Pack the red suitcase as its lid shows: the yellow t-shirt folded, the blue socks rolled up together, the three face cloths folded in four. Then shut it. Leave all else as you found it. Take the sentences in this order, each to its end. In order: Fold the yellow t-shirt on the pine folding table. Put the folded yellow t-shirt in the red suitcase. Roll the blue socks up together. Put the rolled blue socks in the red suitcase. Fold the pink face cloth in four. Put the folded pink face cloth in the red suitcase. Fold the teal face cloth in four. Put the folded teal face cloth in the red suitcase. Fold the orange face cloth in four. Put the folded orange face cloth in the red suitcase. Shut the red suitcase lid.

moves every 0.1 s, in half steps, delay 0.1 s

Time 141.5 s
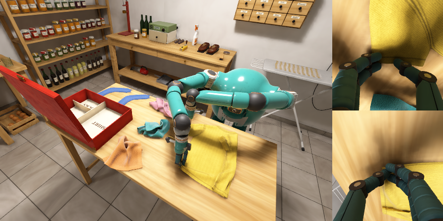C538 R528670362506598480546516587000t500496644i512504647m488505646e520615448 L542671431500600501502501400023t500520645i512481646m488480647e613603406

L500508500
hold
Lt500501501
Lt500502501
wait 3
L501506503498500499500i500500501
L501506503496500498500t500502501
Lt500502501
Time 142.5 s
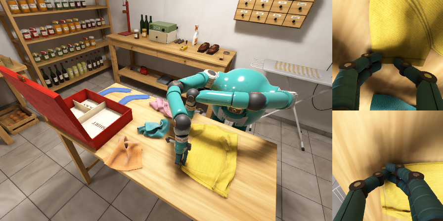C538 R528670362506598480546515587000t500496644i512504647m488505646e520616448 L542672431500600499502499400023t500521645i512481647m488480646e612602407

hold
L501506498
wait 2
Lt500495500i500505500m500505500
hold
Lt500495500i500505500m500505500
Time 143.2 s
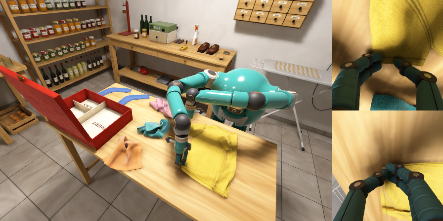C538 R528670362506598480546516587000t500496644i512504647m488505646e520615448 L542672431500600499502499400021t500520646i512482647m488481647e612602407

L500508500t500495500i500505500m500505500
Lt500495500i500505500m500505500
Lt500495500i500505500m500505500
L500506500t500495500i500505500m500505500
